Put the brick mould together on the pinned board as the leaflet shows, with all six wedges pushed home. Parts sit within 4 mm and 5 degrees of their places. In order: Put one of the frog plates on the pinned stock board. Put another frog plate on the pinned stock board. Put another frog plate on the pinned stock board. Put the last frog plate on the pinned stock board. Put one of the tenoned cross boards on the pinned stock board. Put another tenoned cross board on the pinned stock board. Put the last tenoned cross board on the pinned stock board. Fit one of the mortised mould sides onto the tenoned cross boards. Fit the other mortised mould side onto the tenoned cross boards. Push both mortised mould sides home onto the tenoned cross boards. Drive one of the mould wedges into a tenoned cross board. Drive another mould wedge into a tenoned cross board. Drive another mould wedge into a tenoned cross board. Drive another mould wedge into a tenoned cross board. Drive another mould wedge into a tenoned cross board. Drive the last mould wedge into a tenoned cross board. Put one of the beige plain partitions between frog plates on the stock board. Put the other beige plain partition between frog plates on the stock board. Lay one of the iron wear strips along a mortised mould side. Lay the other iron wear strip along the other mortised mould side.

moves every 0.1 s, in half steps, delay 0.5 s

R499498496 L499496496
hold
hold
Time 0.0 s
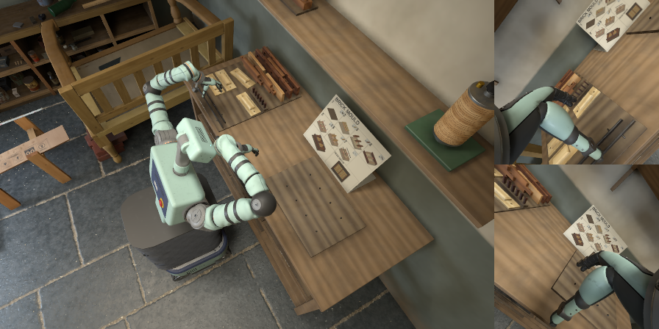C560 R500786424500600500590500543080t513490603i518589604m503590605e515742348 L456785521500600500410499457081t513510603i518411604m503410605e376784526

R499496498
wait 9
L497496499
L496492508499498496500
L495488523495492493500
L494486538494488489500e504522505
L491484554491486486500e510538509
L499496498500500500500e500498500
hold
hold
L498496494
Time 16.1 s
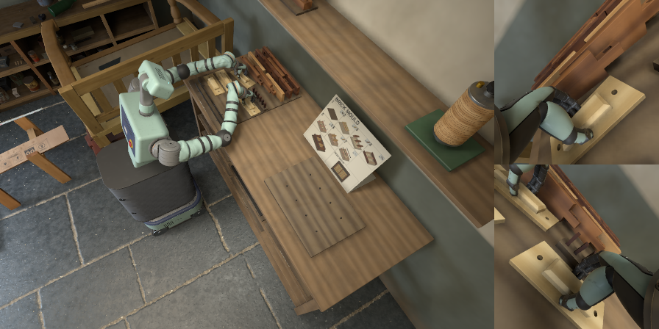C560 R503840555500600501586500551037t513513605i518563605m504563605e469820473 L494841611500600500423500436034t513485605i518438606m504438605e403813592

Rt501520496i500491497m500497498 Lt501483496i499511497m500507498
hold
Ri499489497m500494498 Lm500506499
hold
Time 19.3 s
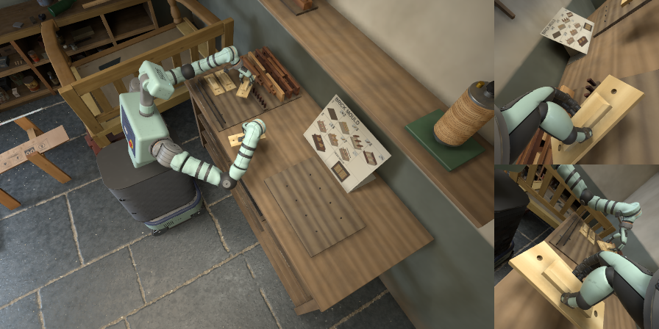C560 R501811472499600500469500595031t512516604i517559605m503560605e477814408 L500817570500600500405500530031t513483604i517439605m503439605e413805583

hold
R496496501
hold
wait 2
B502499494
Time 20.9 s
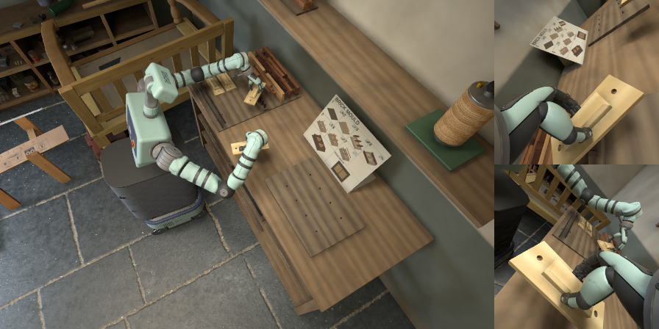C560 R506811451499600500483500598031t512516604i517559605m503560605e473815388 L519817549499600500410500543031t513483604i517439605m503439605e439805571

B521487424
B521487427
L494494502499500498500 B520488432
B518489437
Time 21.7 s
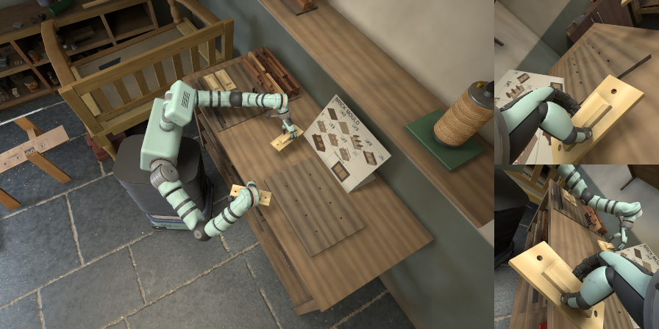C560 R503811382499600500527500596031t512516604i517559605m503560605e446815339 L558817464500600500438499578031t513483604i517439605m503439605e495805519

L497496503 B504498486
hold
hold
hold
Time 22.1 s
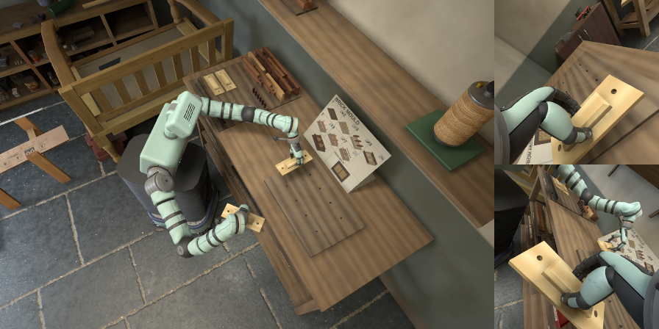C560 R494811359499600501542500591031t512516604i517559605m503560605e433815327 L562817431500600500451500587031t513483604i517440605m503439605e507805498

hold
hold
L509522501
L521546499
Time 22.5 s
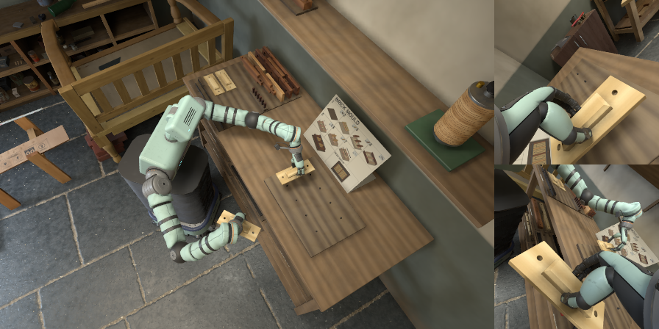C560 R492811354499600501545500589031t512516604i517559605m503560605e430815325 L562817424500600500454500589031t512483604i517440605m503439605e509805494

L525558500500498500500
L525558500
L521548499499498498500
L513534500
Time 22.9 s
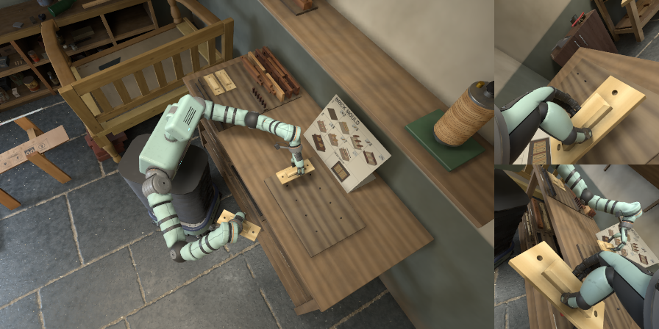C560 R492811354499600501545500589031t512516604i517559605m503560605e430815325 L562817424500600500454500589031t512483604i517440605m503439605e509806493

L505514502t502483496
L499500503
hold
hold
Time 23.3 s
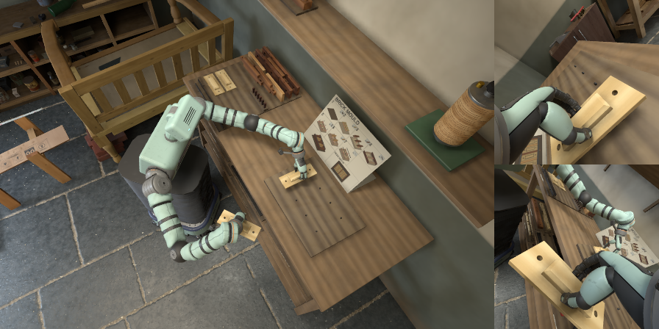C560 R492811354499600501545500589031t512516604i517559605m503560605e430815325 L568831423500600500453499588031t512483604i517440605m503439605e507810491

L497496503
hold
hold
hold
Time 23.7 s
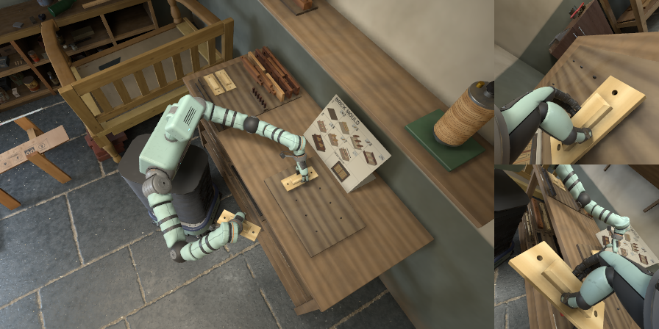C560 R492811354499600501545500589031t512516604i517559605m503560605e430815325 L570834423500600500453500588031t512483604i517440605m503439605e507810490

hold
hold
L496494501
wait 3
L496500501
L496506501498502501500
L497508503
L497508503
L497510503
L497510503
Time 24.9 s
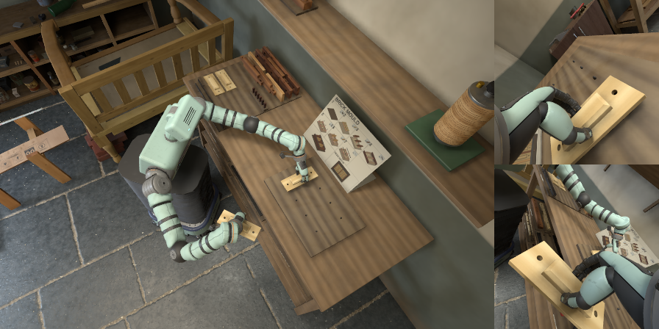C560 R492811354499600501545500589031t512516604i517559605m503560605e430815325 L570834422500600500453500588031t512483604i517440605m503439605e507811490

hold
hold
hold
hold
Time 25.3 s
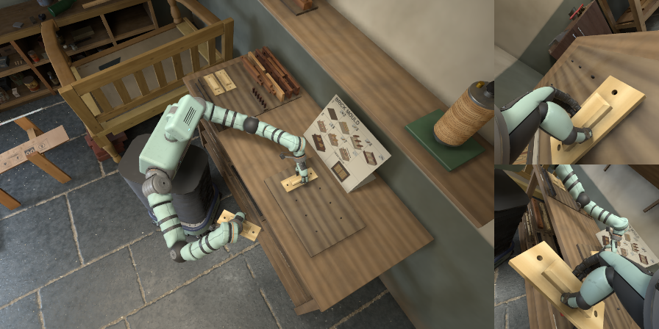C560 R492811354499600501545500589031t512516604i517559605m503560605e430815325 L570837422500600500453500589031t512483604i517440605m503440605e507812490

hold
Lt501491499i500505499m500503499
Lt500499500i500500501m500501500
Lt500501500i500499500m500499500
Lt500501500i500498500m500498500
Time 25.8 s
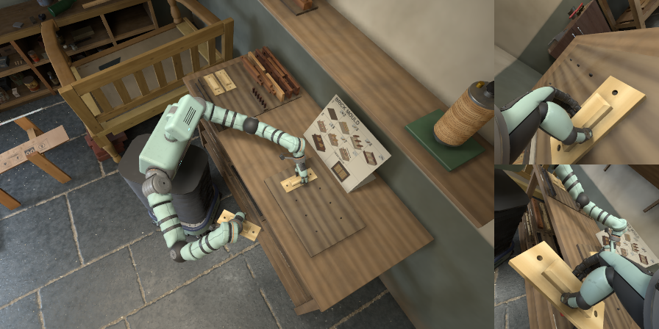C560 R492811354499600501545500589031t512516604i517559605m503560605e430815325 L570838422500600500453500588031t512484604i517440605m503440605e507813490

Lt500501500i500498500m500497500
L497498503t500502500i500497500m500497500
Lt500506500i500493500m500493500
hold
Lt500503500
hold
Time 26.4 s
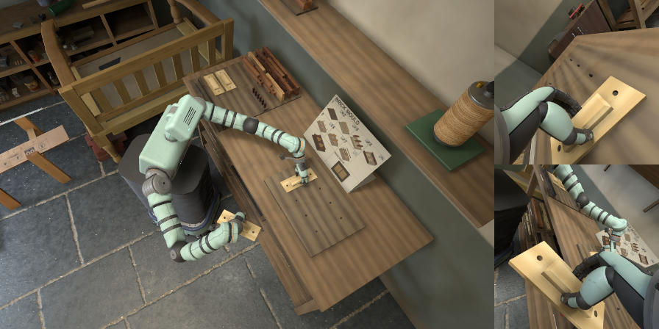C560 R492811354499600501545500589031t512516604i517559605m503560605e430815325 L570838422500600500453500588036t512486605i518438606m503438605e507813490

hold
hold
hold
hold
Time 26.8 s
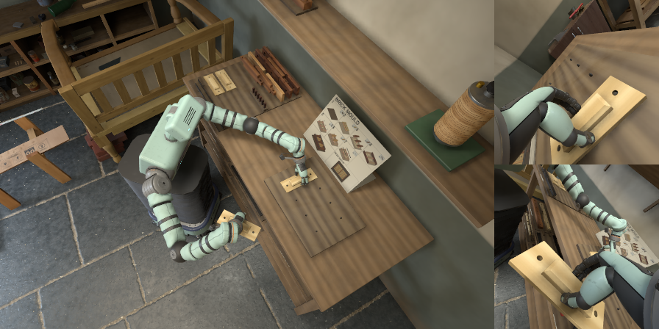C560 R492811354499600501545500589031t512516604i517559605m503560605e430815325 L570838422500600500453500588047t512491605i518432605m503431605e507813490

R506496504 L497478503
R518496509500498500500 L497448503
R531494510500496500500 L494424506
R543496513500494500500 L491406512500498500500
R548496515499494498500 L479414531500494500500
R552496516499494498500 L461444563498488501500
R555496517497494499500 L449472584498484501500
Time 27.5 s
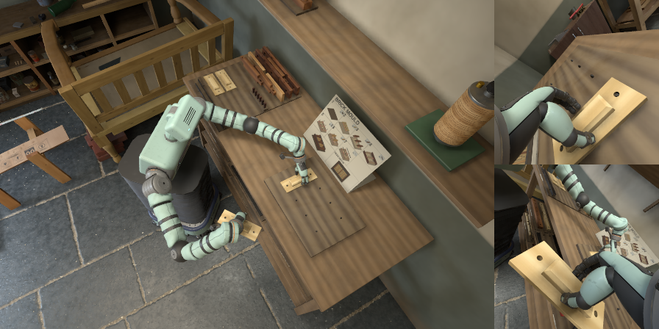C560 R494811354499600501545500589031t512516604i517559605m503560605e432814326 L570834422500600500453500588047t512491605i518431605m503431605e507810490

R553494519497494499500 L445486591501482502500
R552494516499494498500 L442490593501482502500
R553496513499494498500 L441492591501482502500
R553496513499494498500 L443492590501482504500
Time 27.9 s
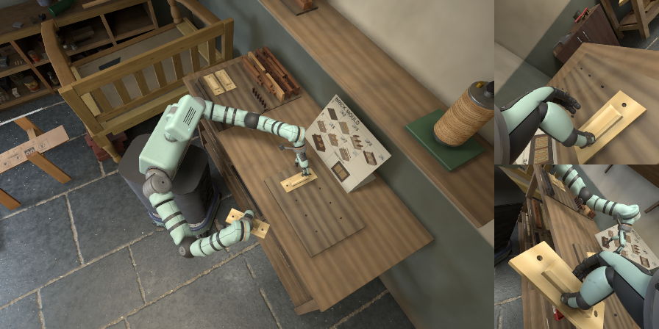C560 R505811356499600501540500591031t512516604i517559605m503560605e442812331 L565817429501600499449501586047t512491605i518431605m503431605e509806497

R551496514499494498500 L443492590501482504500
R547498513499494498500 L443492590501482502500
R543500513499494498500 L443492592501482502500
R533504510 L446490587501482504500
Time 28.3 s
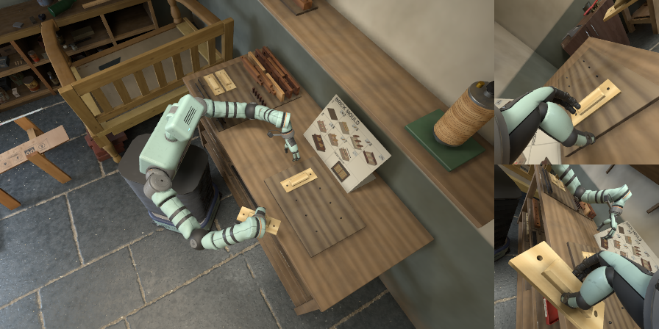C560 R517811360498600500536500593031t512516604i517559605m503560605e453808338 L553815449501600499438502578047t512491605i518431605m503431605e507811520

R522510507499498498500 L449492577501484504500e454484574
R512514504499498498500 L457494564501486502500e457490558
R503516501 L467494550501490502500e465490544
R497512499 L477494531501494502500
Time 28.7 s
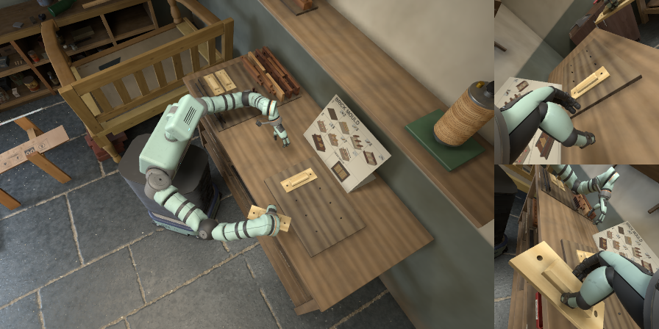C560 R529812362498600501531500595031t512516604i517559605m503560605e462802348 L541814468501600499427501569047t512491605i518431605m503431605e499809542

L489498512
R496496499
L498496501
hold
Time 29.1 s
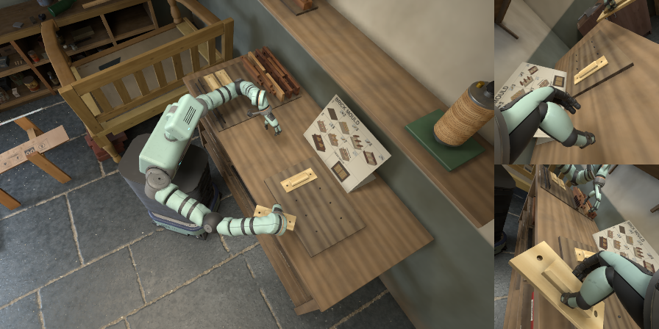C560 R532815364499600500530500595031t512516604i517559605m503560605e464802352 L532812483501600499421501561047t512491605i518431605m503431605e489805556

hold
hold
hold
hold
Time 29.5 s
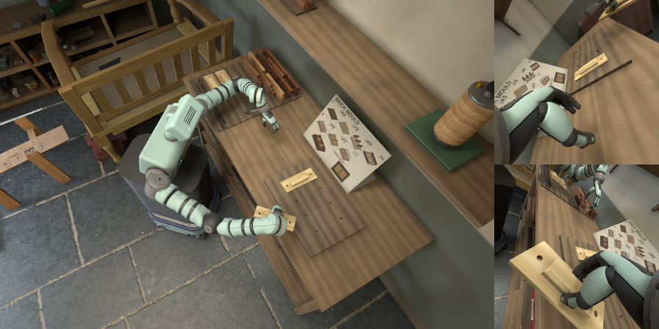C560 R532816363499600500530500595031t512516604i517559605m503560605e464803351 L531812484500600500420500560047t512491605i518431605m503431605e487805558

R495496498 L499498498
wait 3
B500498502
B502492507
B504484515
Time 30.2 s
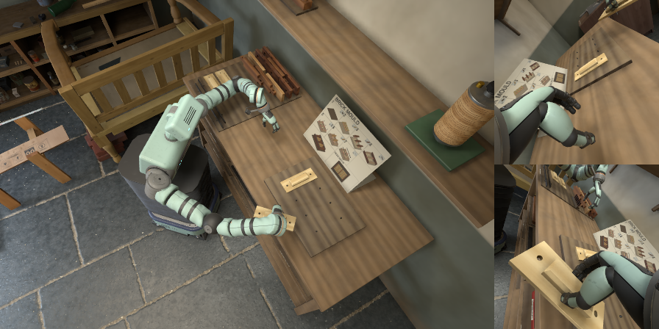C560 R532816363499600500530500595031t512516604i517559605m503560605e464803351 L531812484500600500420500560047t512491605i518431605m503431605e487805557

R495498493 B505476524
B507467532
B509460539
B511454545
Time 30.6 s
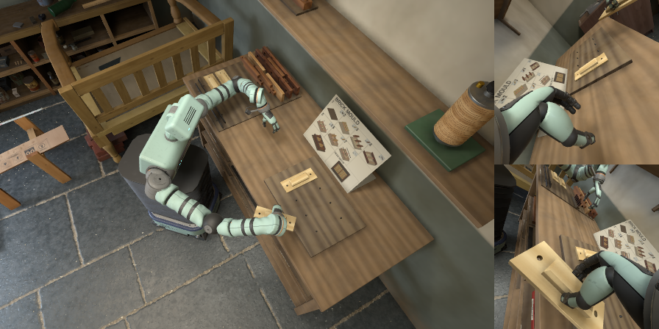C560 R533816364499600500529500596031t512516604i517559605m503560605e465803350 L531813485500600499419500559047t512491605i518431605m503431605e486805557

B512448550
B514443556
B516439560
Ri501489498 B516436563
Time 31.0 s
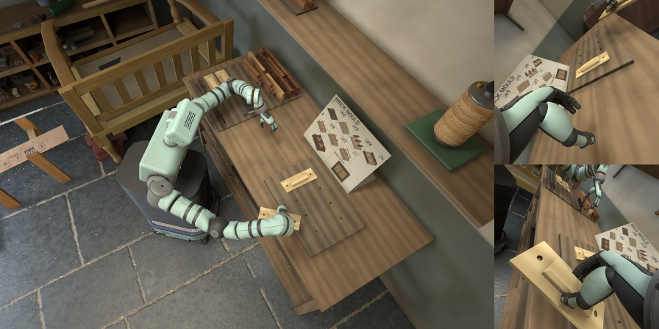C560 R540816363499600500520500598031t512516604i517559605m503560605e474803344 L527812484500600500414500551047t512491605i518431605m503431605e476805552

B516434564
B517433565
B518434565
B517435565
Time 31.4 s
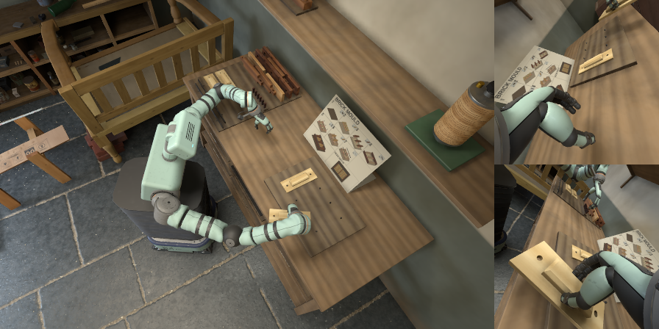C560 R553816365499600500503500600031t512516604i517559605m503560605e491803335 L520812481500600500407500536047t512491605i518431605m503431605e458805540

B516437562
B515440558
B514444554
B512450550
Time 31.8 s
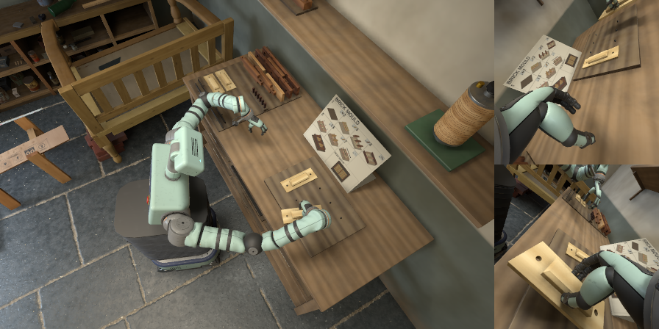C560 R568816369499600500483500599031t512516604i519559605m504560605e513803328 L513812477500600500401500517047t512491605i518431605m503431605e440805522

B510456543
B509463536
B507470529
B505478522
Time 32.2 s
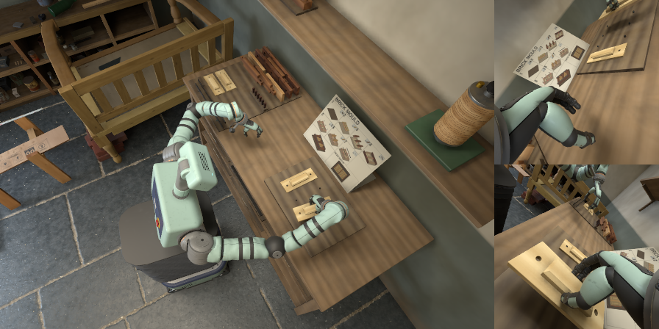C560 R581816376499600500466500594031t512516604i519559605m504560605e534803326 L507812472500600500400500499047t512491605i518431605m503431605e427805503

B503487513
B501495505
hold
Rt503517496
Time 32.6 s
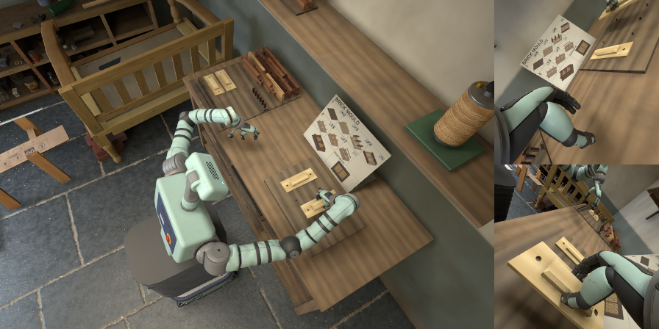C560 R589816382499600500455500589031t512516604i519559605m504560605e548803326 L504812468500600500401500487047t512491605i518431605m503431605e421805491

hold
hold
hold
hold
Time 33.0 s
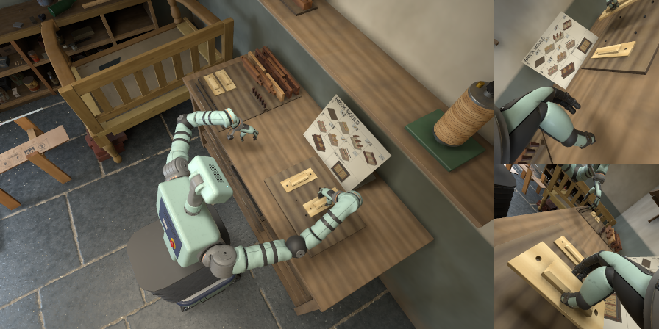C560 R590816383499600500453500588031t512516604i519559605m504560605e551803326 L503812468500600500401500485047t512491605i518431605m503431605e420805488

hold
R497522497
R496548495
R496558495501500502500
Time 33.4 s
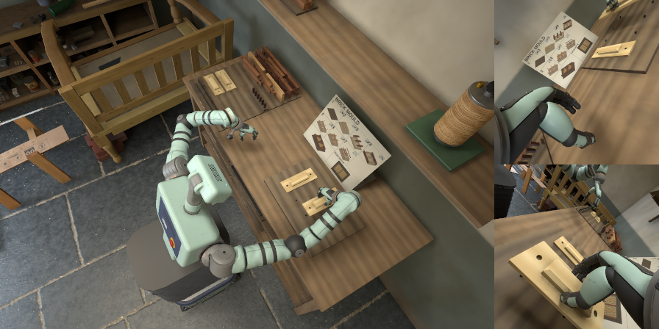C560 R590816383499600500453500588031t514516604i519559606m504560605e550803327 L503812468500600500401500485047t512491605i518431605m503431605e420805488

R496558495
R496548495501500502500
R496534495
R497516497t500517496i499489497
hold
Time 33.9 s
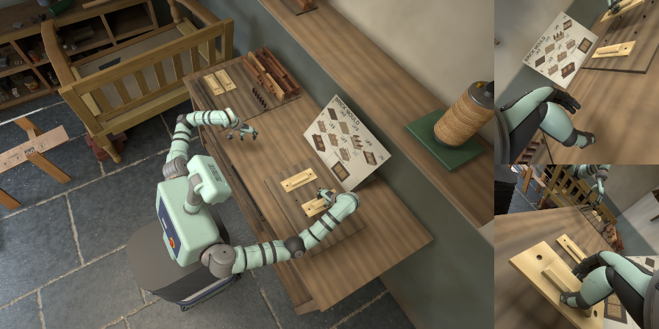C560 R590823383499600499453500588031t514516604i519559606m504560605e550810325 L503813468500600500401500485047t512491605i518431605m503431605e420805488

hold
hold
R497496497
hold
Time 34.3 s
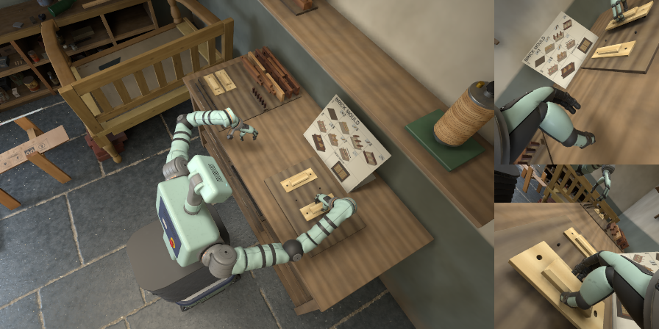C560 R590834383498600500453499588031t514516604i519559606m504560605e549815324 L503812468500600500401500485047t512491605i518431605m503431605e420805488

hold
R497500497500502500500
R497504497
R497508497500502500500
R497510497
R497510497
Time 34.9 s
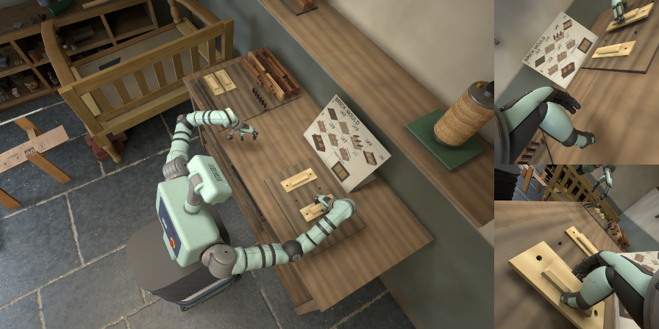C560 R590834383498600500453499588031t513516604i518559605m504560605e549815324 L503812468500600500401500485047t512491605i518431605m503431605e420805488

R497508499
hold
R497498497
hold
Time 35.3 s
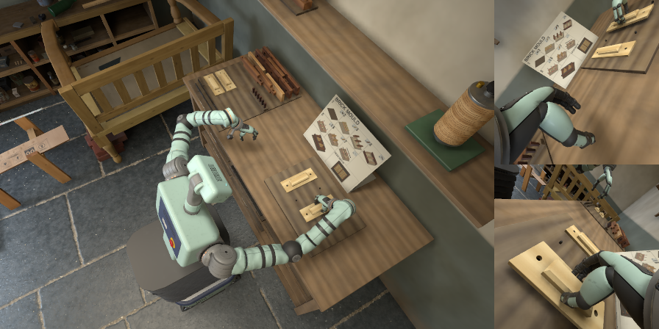C560 R590836383498600500454499589031t513516604i518559605m504560605e548817324 L503812468500600500401500485047t512491605i518431605m503431605e420805488

hold
hold
Rt501508499i499494499m500497499
Rt499500500i500499500m500499500
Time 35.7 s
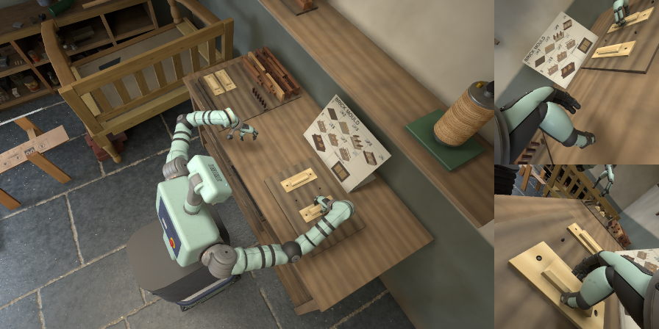C560 R590838383498600500454499589031t513516604i518559605m504560605e548818324 L503812468500600500401500485047t512491605i518431605m503431605e420805488

Rt500499500i500501500m500501500
Rt500499500i500502500m500502500
Rt500499500i500502500m500503500
Rt500498500i500503500m500503500
Rt500493500i500508500m500507500
Rt500495500
Rt500497500
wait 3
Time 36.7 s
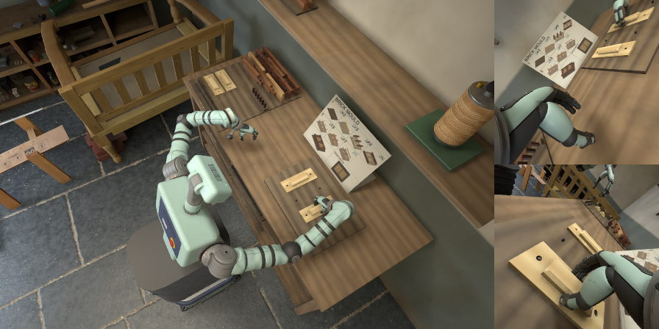C560 R590838383498600500454499589040t513512604i518564606m503565605e548818324 L503812468500600500401500485047t512491605i518431605m503431605e420805488

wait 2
R497482499
R497452499
R497430497
R497422497
R497428497
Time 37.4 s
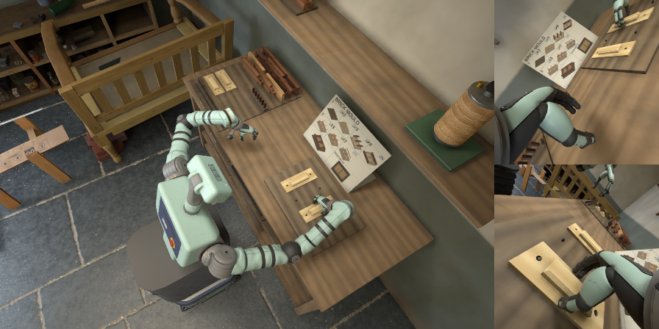C560 R590838383498600500454499589047t513509604i518569606m503569605e548818324 L503812468500600500401500485047t512491605i518431605m503431605e420805488

R499440496
R499462496
R497482497
hold
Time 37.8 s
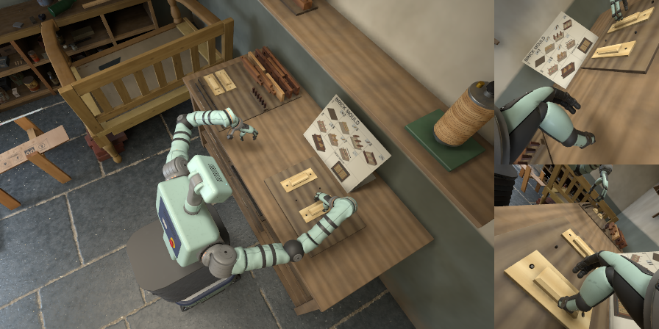C560 R589825383498600500454499589047t513509604i518569606m503569605e550810324 L503812468500600500401500485047t512491605i518431605m503431605e420805488

hold
hold
hold
R497490497 L497490497e494482500
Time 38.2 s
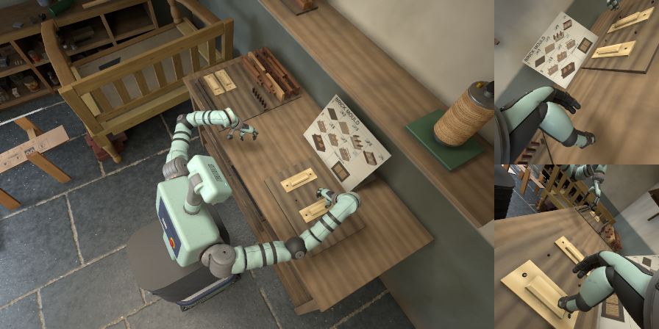C560 R589817383498600500454499589047t513509604i518569606m503569605e551804325 L503813468500600500401500485047t512491605i518431605m503431605e420805488

R495472498e492466503 L497474497e477438500
R492454496501500497500e487438500 L494456496501500497500e468408494
R494444494e480420505 L494444496e473404490
R496438495e477412514 L495440498e485414488
R497452497e478426521 L497454499e495438491
R500464500e476434523 L502462499e499452492
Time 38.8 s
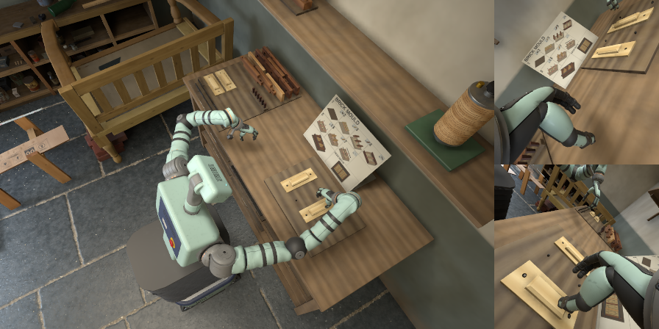C560 R590816383498600500454499589047t513509604i518569606m503569605e550801324 L503811468500600500401500485047t512491605i518431605m503431605e417798488

R500470500e477434525 L503466501e500458494
R499468498e473426531 L502466499e499458492
R499468496e467412539 L499468498500500500500e501456491
R494480496e465406538 L499480498e502464493
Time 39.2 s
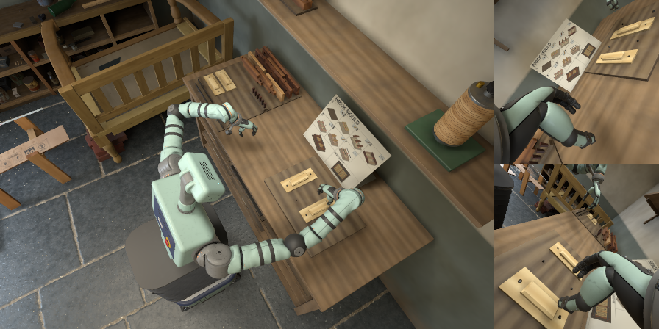C560 R589803382499600500454499589047t513509604i518569606m503569605e546784325 L502799467501600500401501485047t512491605i518431605m503431605e412778486

R490496495e483446523 L500496500501500502500e504484499
R492502496 L500502500e506498500
Re501504504
hold
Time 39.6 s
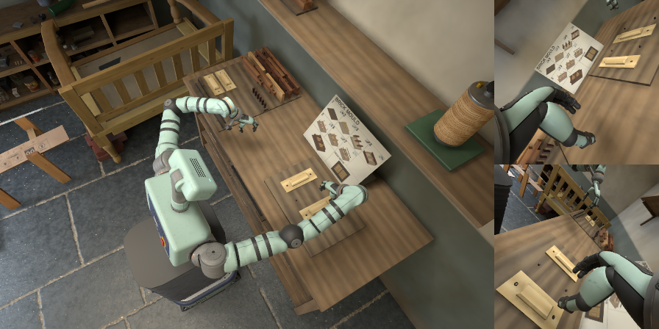C560 R590796382498600500454499589048t513509604i518569606m503569605e540767332 L503792468501600500401501485047t512491605i518431605m503431605e410768484

L499492496499500498500
R490494497500506500500t500498500i500502500m500502500e508530497 L496496495t500502500i500497500m500498500
R487498500500516500500e510584486 L497500492
R486506503500524500500t500499500e506596481 L502504489i500498500
